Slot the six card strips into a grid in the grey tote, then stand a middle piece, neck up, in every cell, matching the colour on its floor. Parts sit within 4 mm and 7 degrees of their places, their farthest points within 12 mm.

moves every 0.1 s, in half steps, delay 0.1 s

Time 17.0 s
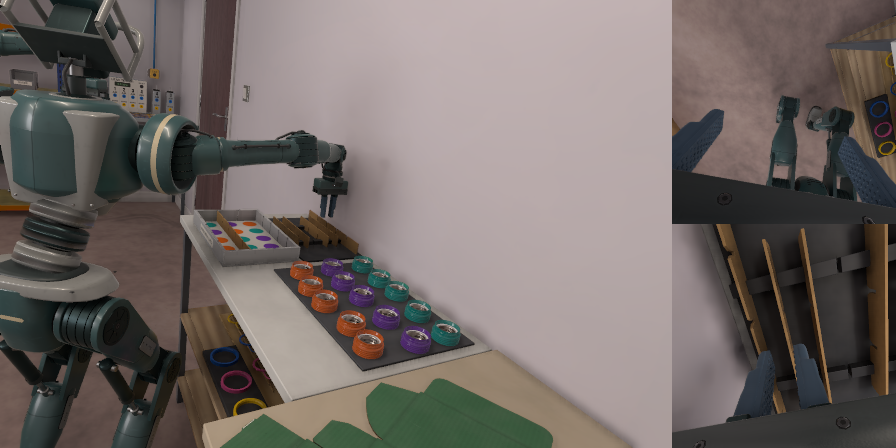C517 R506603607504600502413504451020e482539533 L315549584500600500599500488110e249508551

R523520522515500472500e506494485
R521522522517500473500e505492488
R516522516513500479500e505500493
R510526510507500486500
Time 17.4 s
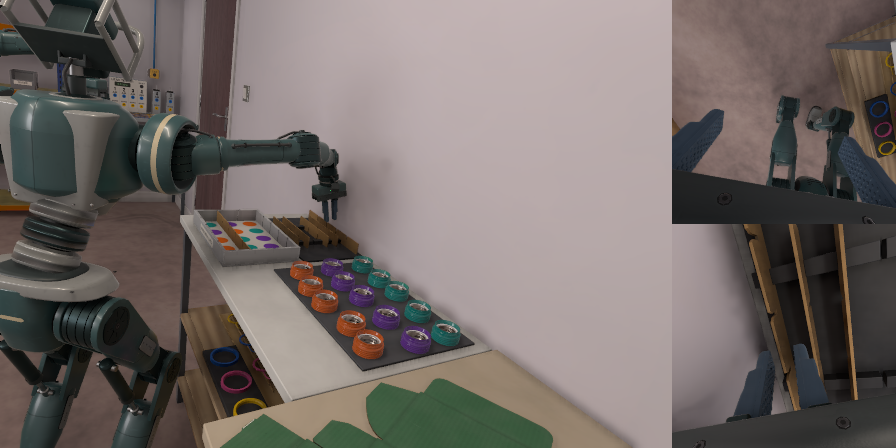C517 R510607611522597512415525453020e483538532 L315549584500600500599500488110e249508551

R505532503
R500532500
R499526498500500503494
R495516497496500508500
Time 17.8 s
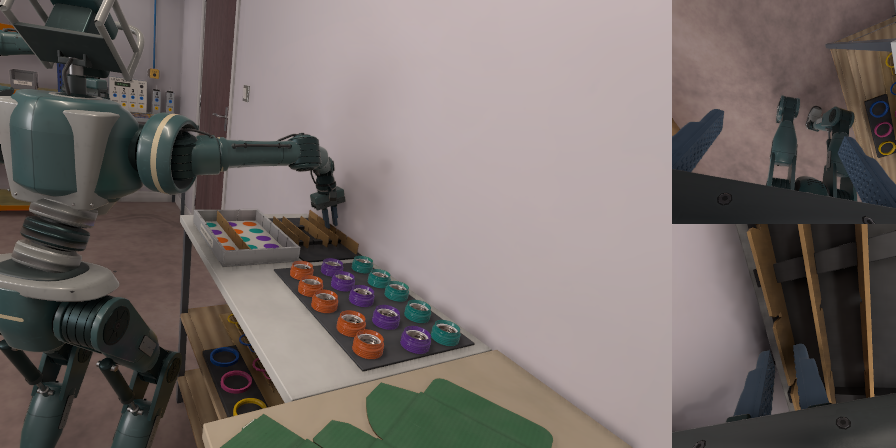C517 R511613611526596514416529454020e483540532 L315549584500600500599500488110e249508551

R491506495493500514500
R484500493491500518500
R482500491488500520500
R484500493488498517500
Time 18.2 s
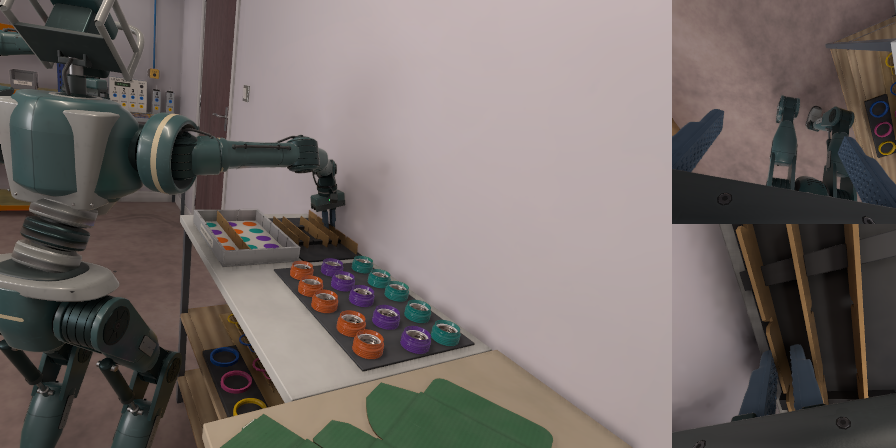C517 R509614610516598509414519453015e482542535 L315549584500600500599500488110e249508551

R488500495492498512500
hold
R495502497500500503500
hold
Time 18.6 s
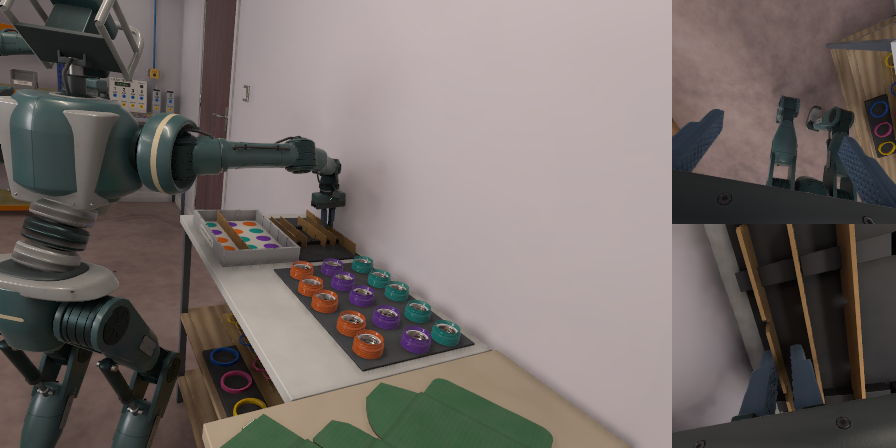C517 R507614610509599505413510451014e481542536 L315549584500600500599500488110e249508551

R496502498498500501485
hold
hold
hold
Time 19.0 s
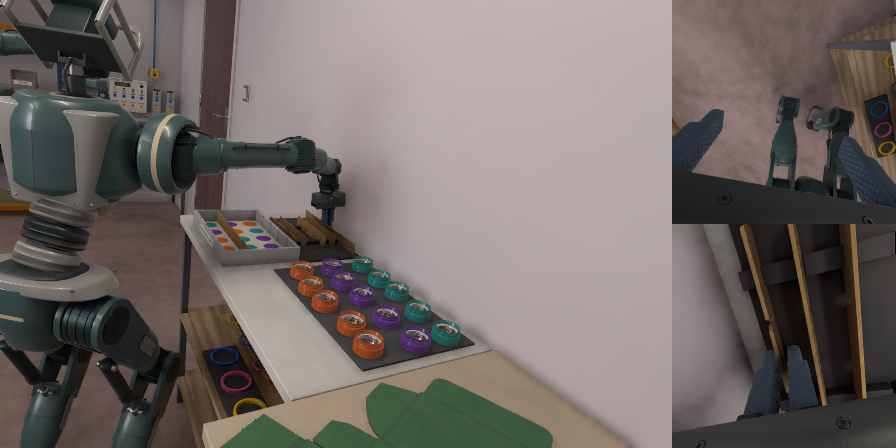C517 R507614610509599505413510451002e481542536 L315549584500600500599500488110e249508551

hold
hold
hold
R497478497
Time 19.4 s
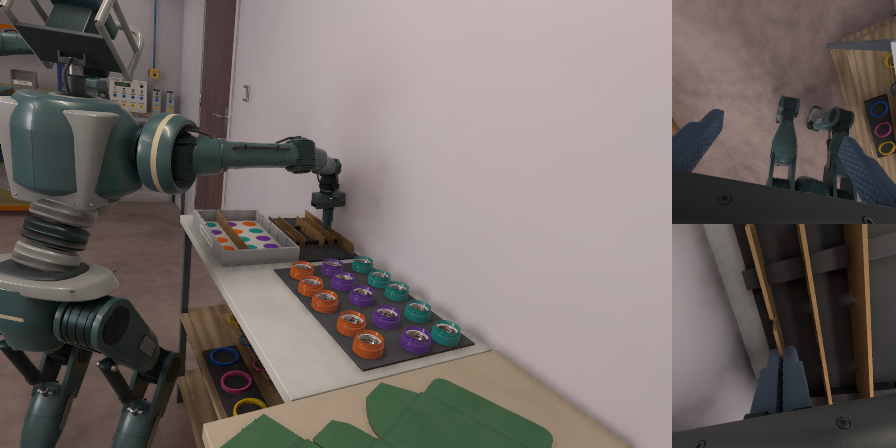C517 R507614610509599505413510451002e481542536 L315549584500600500599500488110e249508551

R495450497
R482422491
R466416481498502501500
R441438466500502503500
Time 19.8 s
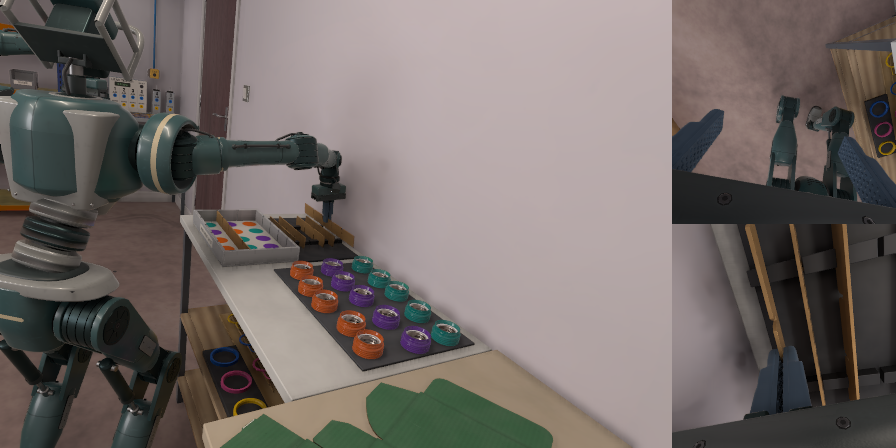C517 R505603608509600505413510451002e483537532 L315549584500600500599500488110e249508551

R416468452498500504500
R404488444497500505500e522488442
R402496444497500505500
R399502444497500505500
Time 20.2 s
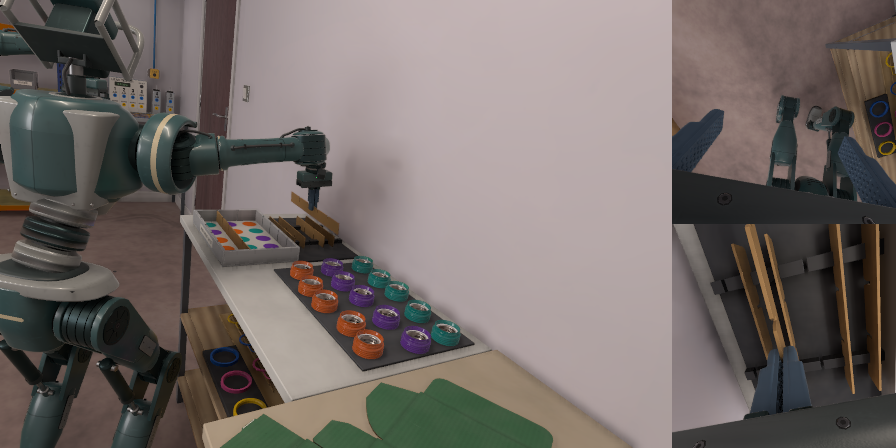C517 R488596598506600504413507452002e488534520 L315549584500600500599500488110e249508551

R400502442497500505500
R400500442497500505500
R402502444497500505500
R407504450497500505500
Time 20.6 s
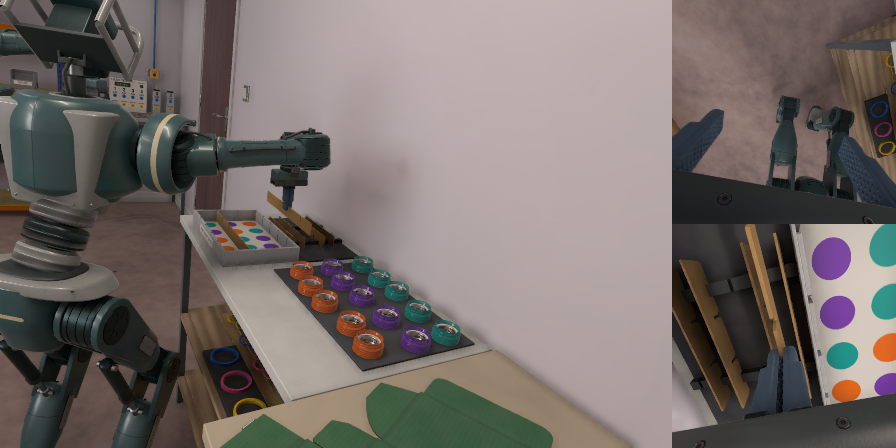C517 R467596586504600502413504451002e490535514 L315549584500600500599500488110e249508551

R419508455497500505500
R437514464e498496501
R454520473498500504500
R473524486
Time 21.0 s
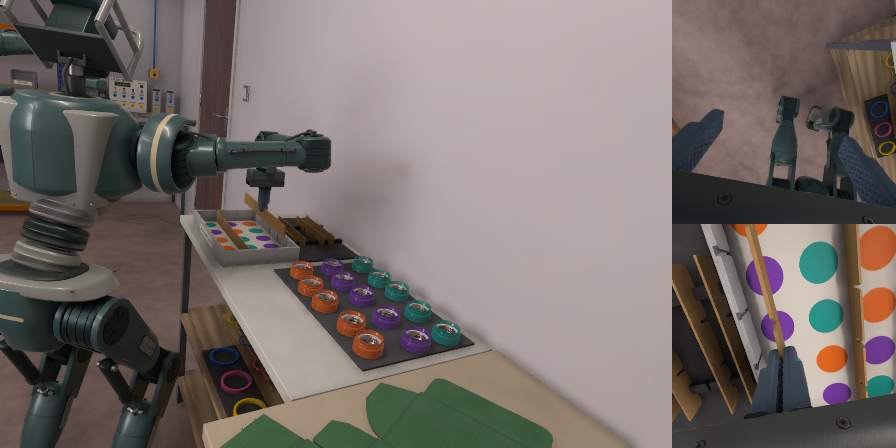C517 R452598577501600500413501451002e490535513 L315549584500600500599500488110e249508551

R486526493
R495518497
hold
hold
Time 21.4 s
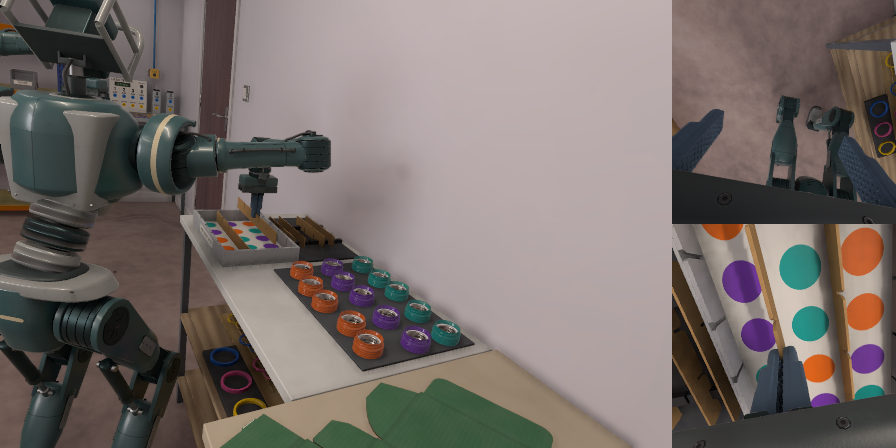C517 R449602576500600500413500451002e490536514 L315549584500600500599500488110e249508551

hold
R500512503
R500522503
R500528500
R500528500
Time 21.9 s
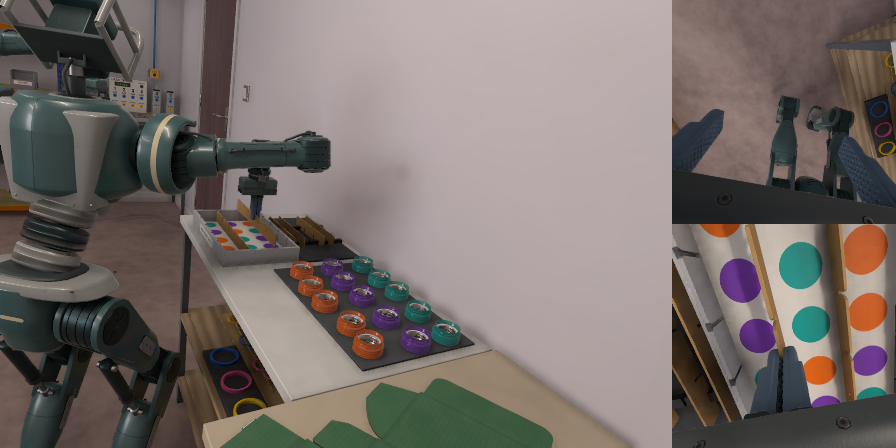C517 R449605576500600500413500451002e490537514 L315549584500600500599500488110e249508551

R500530500
R500534500
R500536500
R500532500
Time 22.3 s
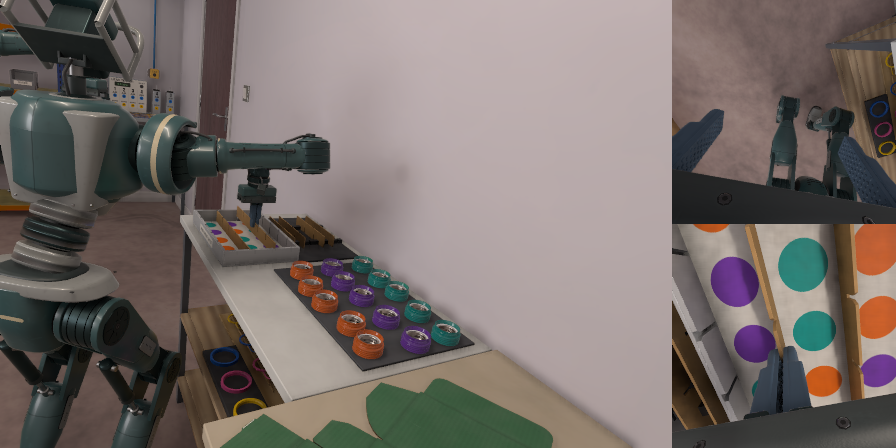C517 R449612576500600500413500451002e490539516 L315549584500600500599500488110e249508551

R500518500
hold
hold
R500506500500500500523
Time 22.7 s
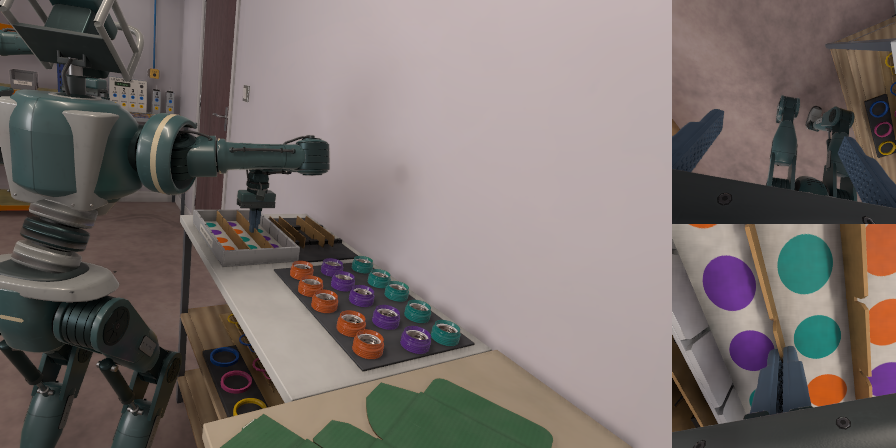C517 R449614576500600500413500451002e490539516 L315549584500600500599500488110e249508551

hold
hold
hold
hold
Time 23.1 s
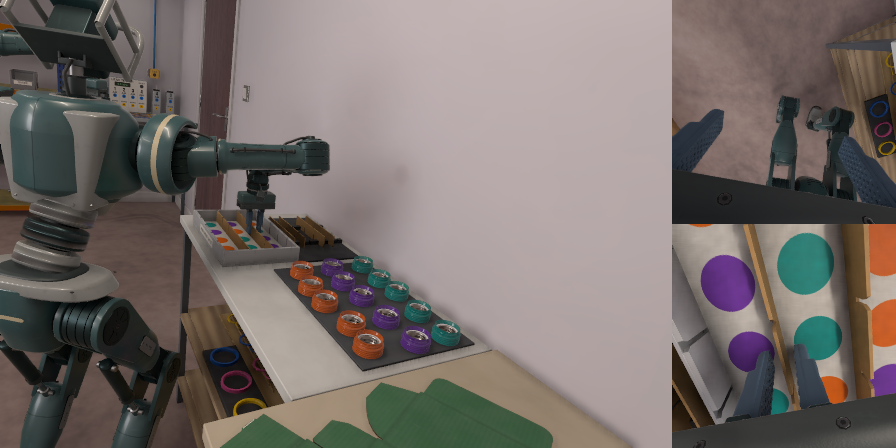C517 R449615576500600500413500451025e490539516 L315549584500600500599500488110e249508551

hold
R500498500
R500484500
R500468500
R501450502e501484492
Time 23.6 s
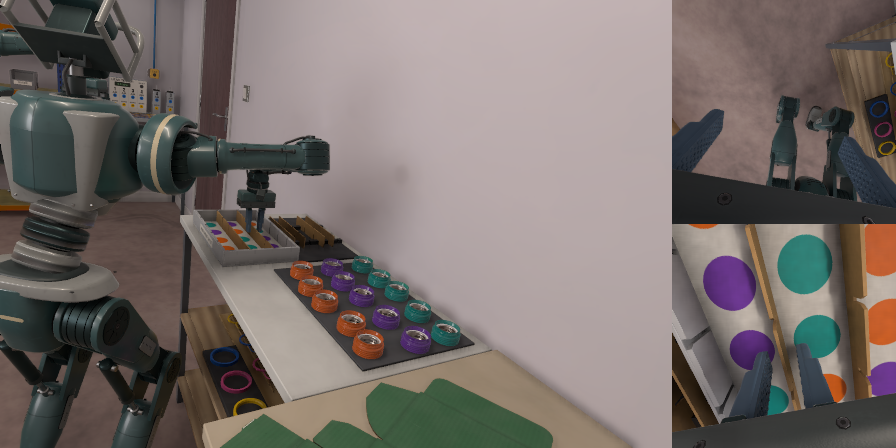C517 R449612576500600500413500451025e490539515 L315549584500600500599500488110e249508551

R505440509500502500493e499480496
R522440539e493478514
R537446570500500500500e485478536
R548464590e480478551
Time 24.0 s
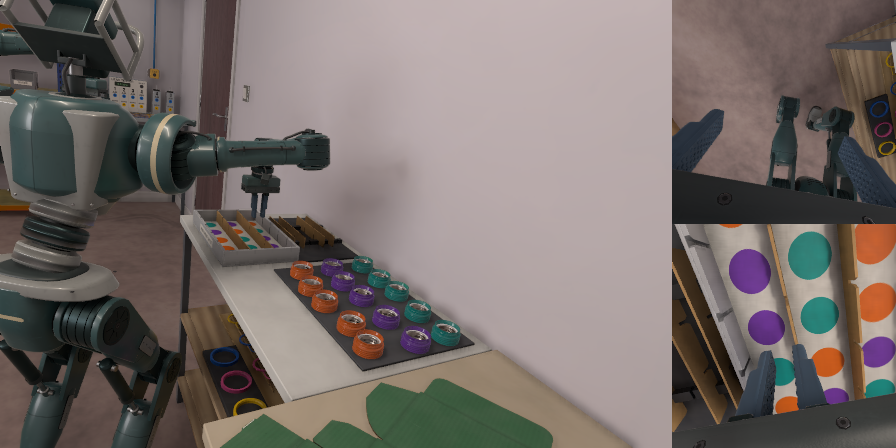C517 R453600584500600500412500452018e488534518 L315549584500600500599500488110e249508551

R550484591
R541502575
R532514557
R518522534
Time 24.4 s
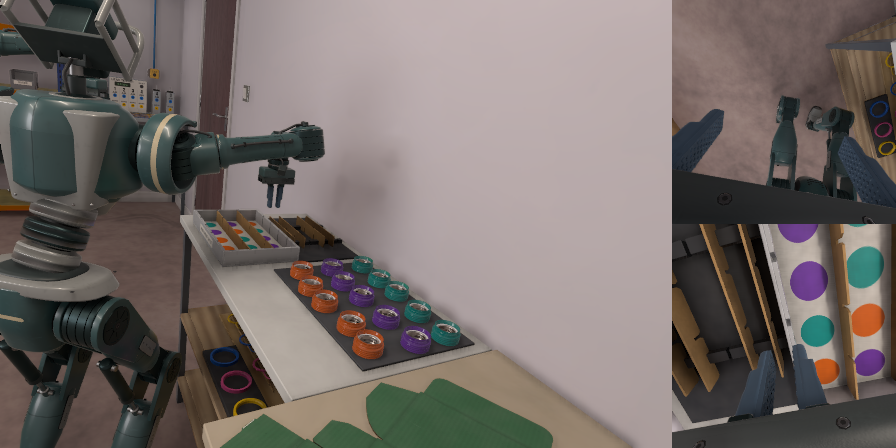C517 R462599600500600500412500452018e484532528 L315549584500600500599500488110e249508551

R510526518
R504518507
R501508502
hold
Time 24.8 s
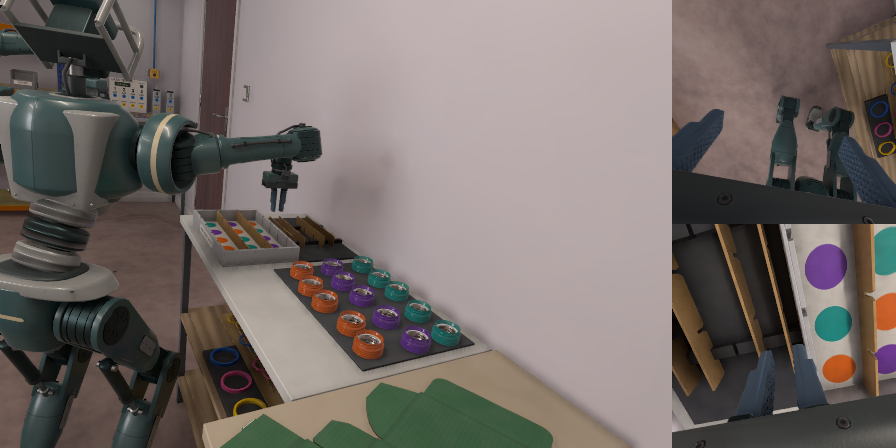C517 R463602602500600500413500452018e483534531 L315549584500600500599500488110e249508551

hold
R510506481500500500496
R519514461
R527520444
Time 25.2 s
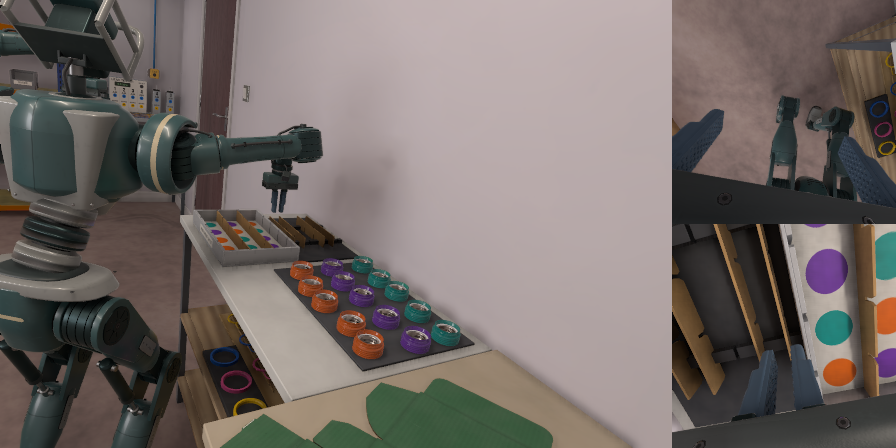C517 R465603598500600500412500452014e485535527 L315549584500600500599500488110e249508551

R528522443
R523522452
R516522469
R507526484
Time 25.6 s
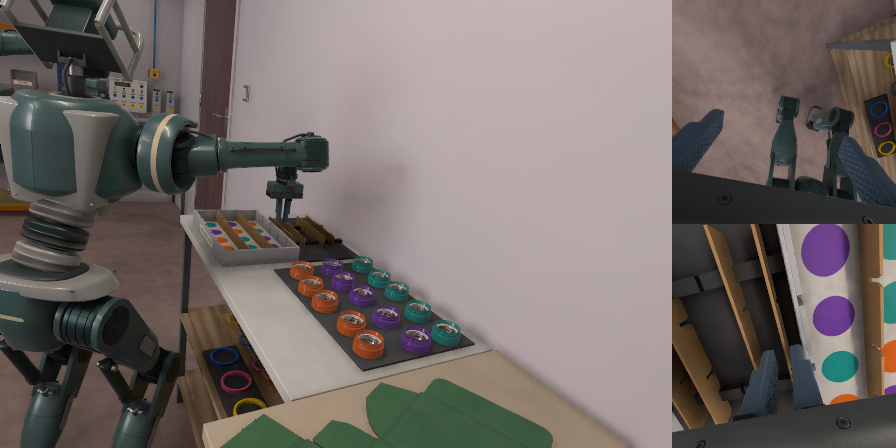C517 R469608589500600500413500452014e489538517 L315549584500600500599500488110e249508551

R502530496
R500530500
R500524500
R499514498
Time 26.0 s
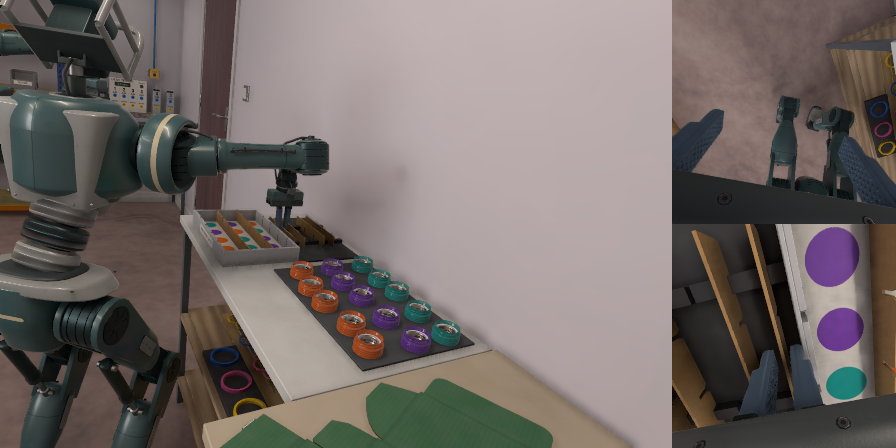C517 R470614588500600500413500452014e489540517 L315549584500600500599500488110e249508551

R497504500e498494504
hold
R497500500
hold
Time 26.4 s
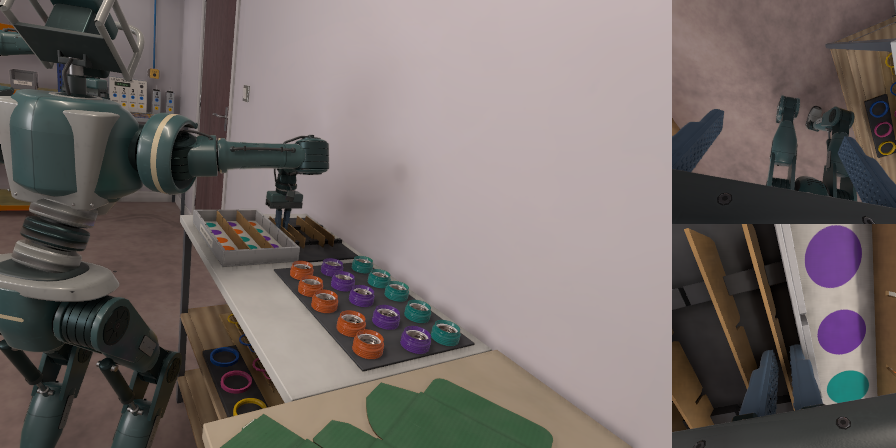C517 R469614588500600500413500452013e489539518 L315549584500600500599500488110e249508551

R499500498500500500487
hold
hold
hold
hold
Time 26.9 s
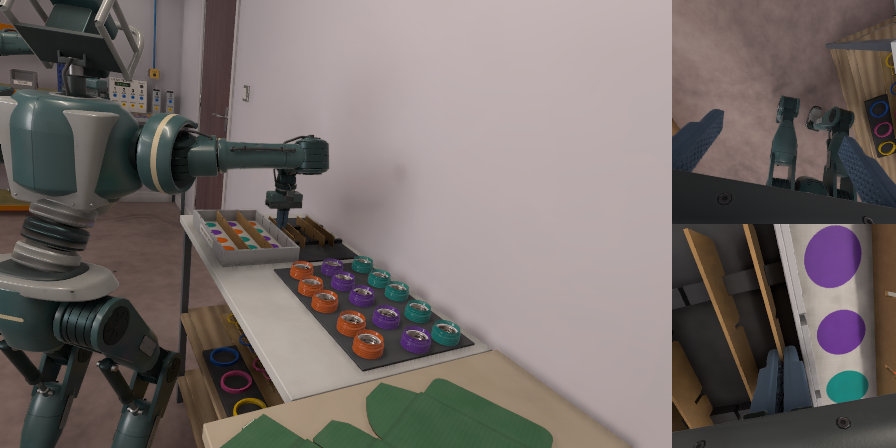C517 R469614588500600500413500452002e489539518 L315549584500600500599500488110e249508551

hold
R500474500
R497444500498498501500
R488426502500490500500
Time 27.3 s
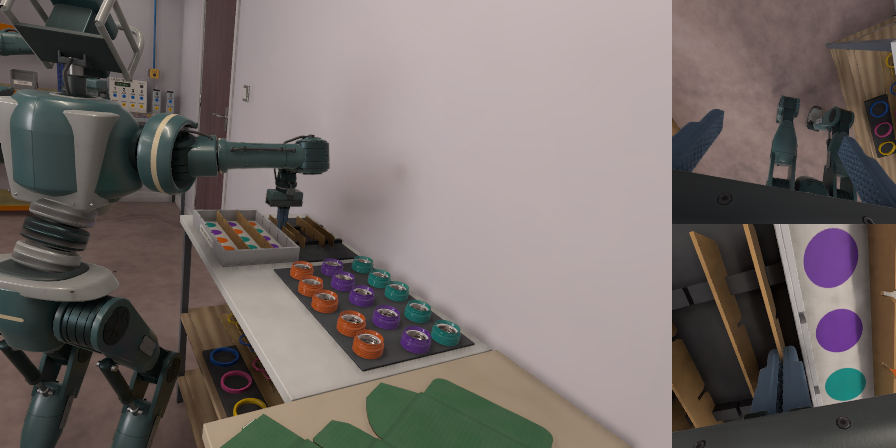C517 R469609588500600500413500451002e489538517 L315549584500600500599500488110e249508551

R480428504500480500500
R474446506500470500500
R467468507500462500500
R464486507500460500500
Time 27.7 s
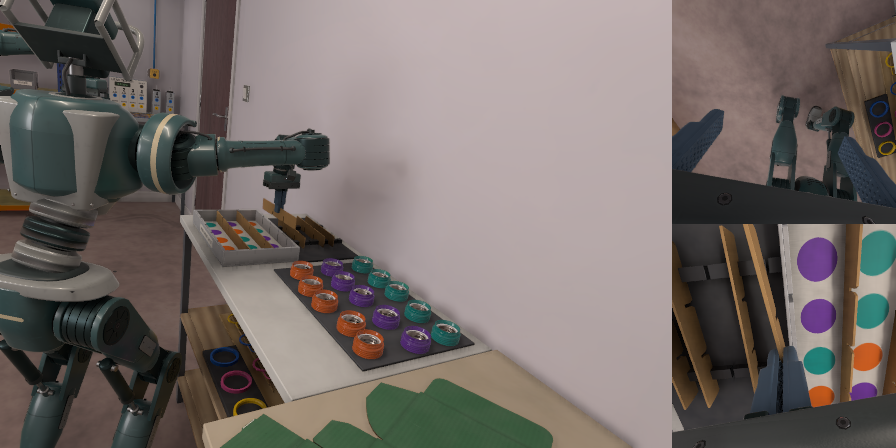C517 R464597589500600500424500435002e489535518 L315549584500600500599500488110e249508551

R462492508500460500500e491486520
R462496508498460501500
R464496507500460500500
R464498507500460500500
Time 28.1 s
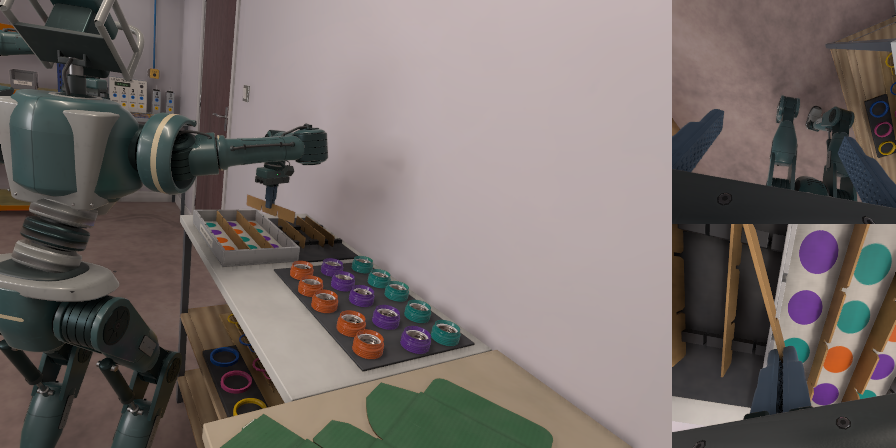C517 R456596590500600500447500415002e487533522 L315549584500600500599500488110e249508551

R464498507500460500500
R464500507500460500500
R464500507500460500500
R464500507500460500500
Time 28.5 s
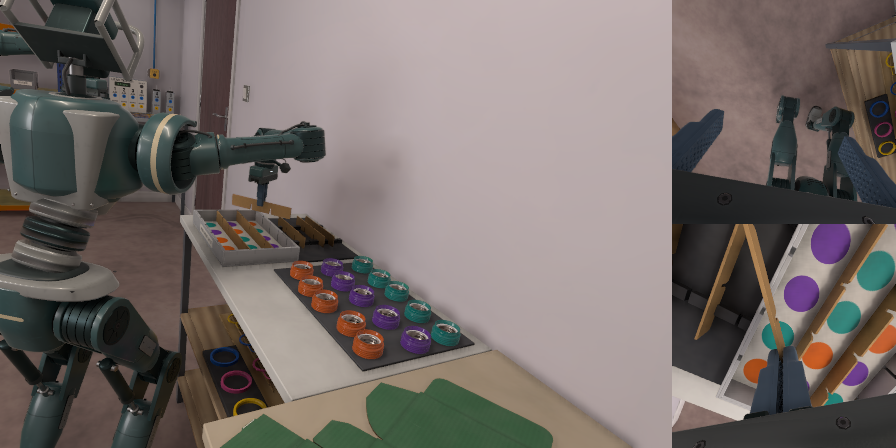C517 R448596591501600500473500404002e485532526 L315549584500600500599500488110e249508551

R464500507498460501500
R462500508498460501500e488490520
R464500507501460502500e485488523
R464500507501458502500e487492521
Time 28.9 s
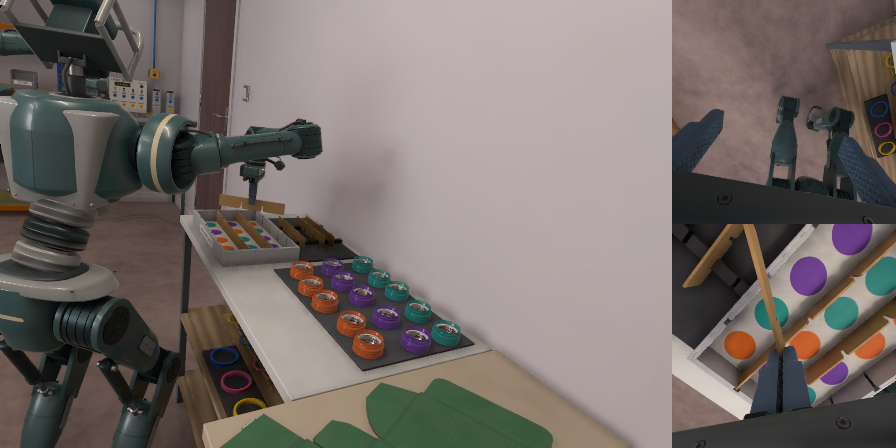C517 R441596593500600500503500400002e482530531 L315549584500600500599500488110e249508551

R464502507500460500500
R464504507500460500500
R464508507500460500500
R465512505500462500500
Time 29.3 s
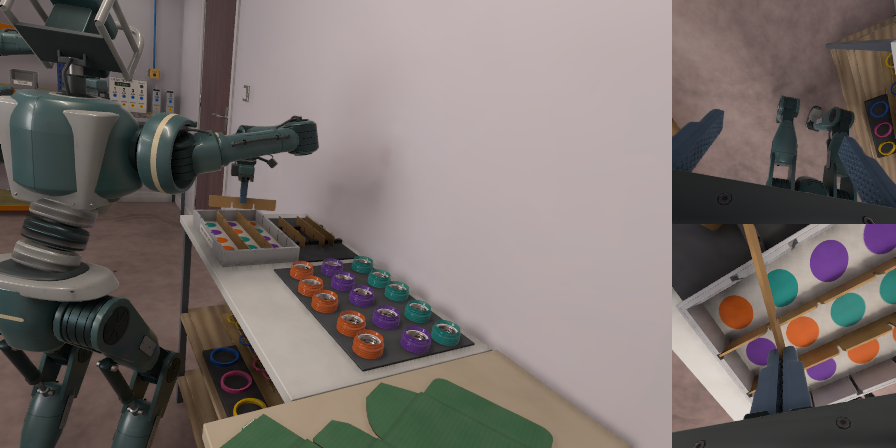C517 R433597594500600500532500405002e480530536 L315549584500600500599500488110e249508551

R470516504500468500500
R480520504500478500500
R490524503500488500500
R497516500
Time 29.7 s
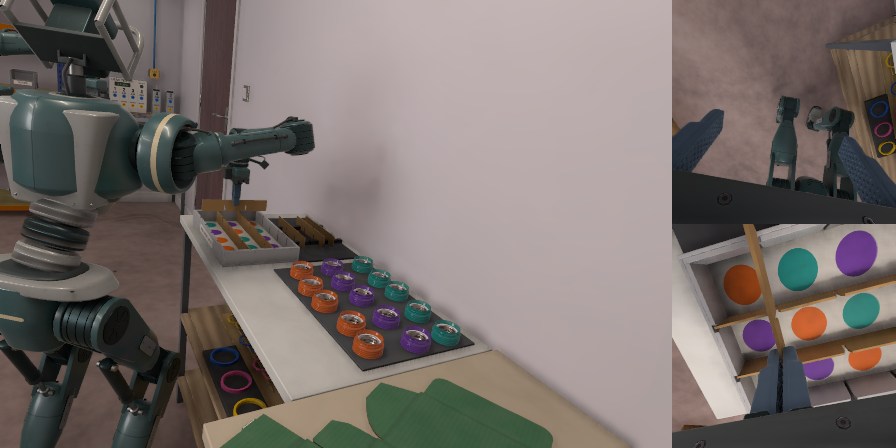C517 R429601595500600500548500412002e477531539 L315549584500600500599500488110e249508551

hold
R500500500
hold
R500502500
R499510498
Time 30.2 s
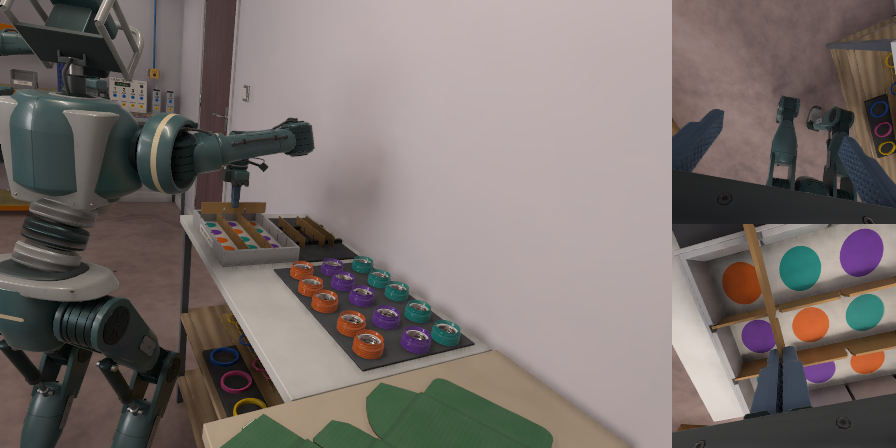C517 R428602595500600500548500412002e477532540 L315549584500600500599500488110e249508551

R496520498
R496526498
R499528498
R500532500
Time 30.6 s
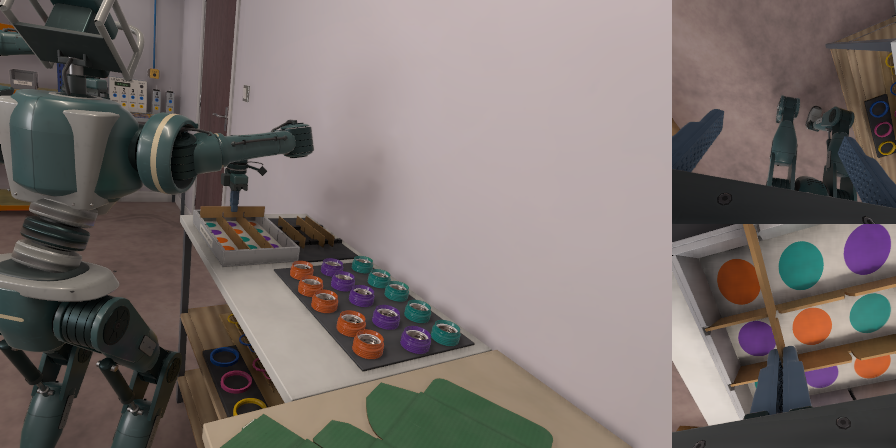C517 R428607594500600500548500412002e477534540 L315549584500600500599500488110e249508551

R500536500
R500538500
R500536500
R502524499
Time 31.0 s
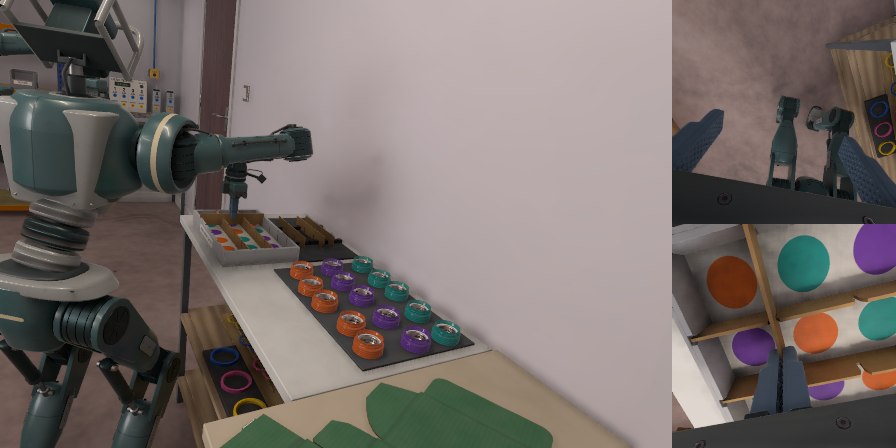C517 R428613595500600500548500412002e477537541 L315549584500600500599500488110e249508551

Re497496503
hold
hold
R500502500
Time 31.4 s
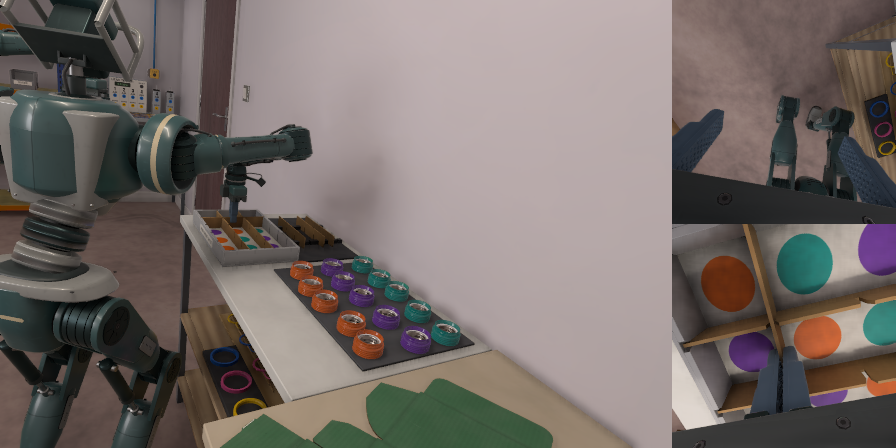C517 R428615594500600500548500412002e477536542 L315549584500600500599500488110e249508551

R500504500
R500506500
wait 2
R510502502500508500523
R519498505500520500500
R530490509500530500500
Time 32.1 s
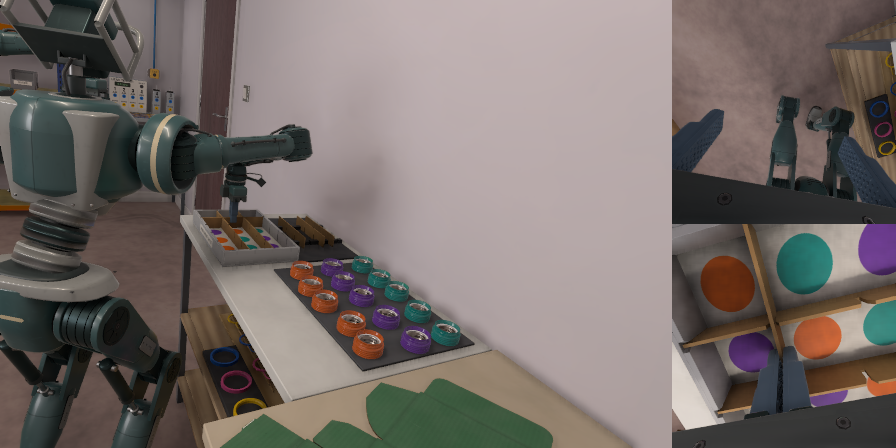C517 R429615595500600500545500411009e477536541 L315549584500600500599500488110e249508551

R535484510500538500500
R537482511500540500500
R537482511500540500500
R543480514502542499500
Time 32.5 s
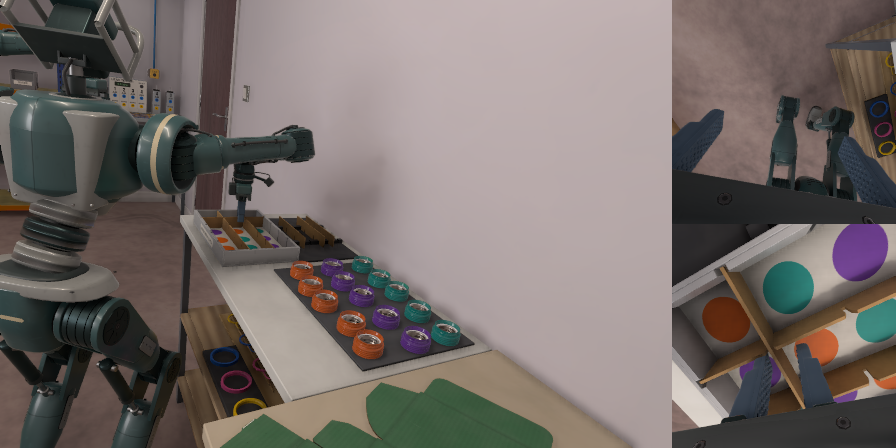C517 R436612596500600499520499402025e479536538 L315549584500600500599500488110e249508551

R543482514502542499500
R543482514502542499500
R548482514502542499500
R558478522503544495500
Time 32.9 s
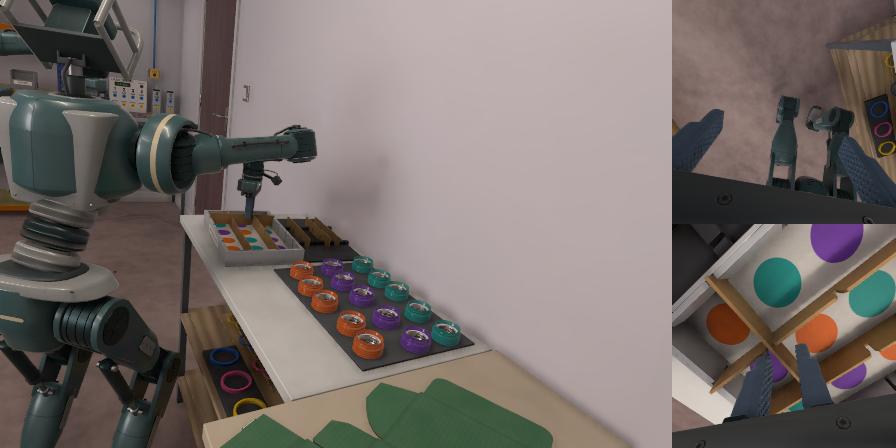C517 R441609597498600498492498400021e481536535 L315549584500600500599500488110e249508551

R565476529505546493500e504484489
R572482534506548492500
R583484535508554488500
R595484536510564481500
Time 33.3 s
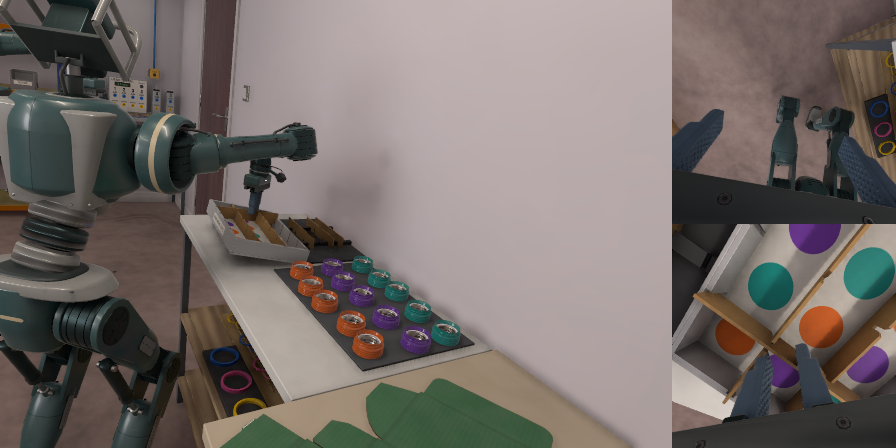C517 R444605598491599494474492404024e481535534 L314549584501600500599499488110e249508551

R504506502500498500500 B500500500
hold
hold
hold
